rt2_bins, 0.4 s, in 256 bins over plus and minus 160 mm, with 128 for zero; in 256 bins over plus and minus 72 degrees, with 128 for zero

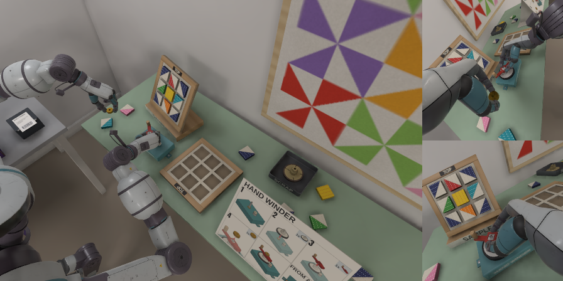R 684 250 85, 33 72 -61, 90 -43 -2, 14, tips 22 34 153, 23 81 155, 9 56 78. L 590 408 186, 1 0 -100, -80 60 0, 12, tips 22 -35 153, 24 -79 154, 9 -56 78. Base. Camera 474 -546 1099, 33 47 -81, 80 -60 -2

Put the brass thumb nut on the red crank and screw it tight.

0 126 123 133 128 128 128 221 127 116 131 126 140 131 128 128 128 125 122 128 128 128 131 255 128 128 128 128 128 128 128 128 128 128 128 128
